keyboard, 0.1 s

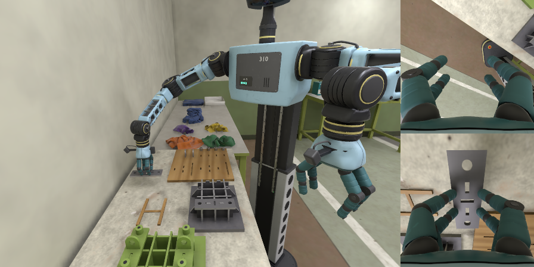R -280 500 854, 0 100 0, -3 0 100, 32, tips 18 -24 130, 19 24 131, -19 24 131, -19 -24 130. L 253 271 339, 0 100 0, -48 0 88, 63, tips 19 39 131, 19 -40 131, -19 -40 131, -19 40 131. Base. Camera 583, -1 35 94, 100 3 0

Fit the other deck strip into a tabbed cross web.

R> d21 r5 s5 x15 thumb 0 1 -1 index 0 -1 -1 middle 0 -1 -1 ring 0 1 -1 L> x1
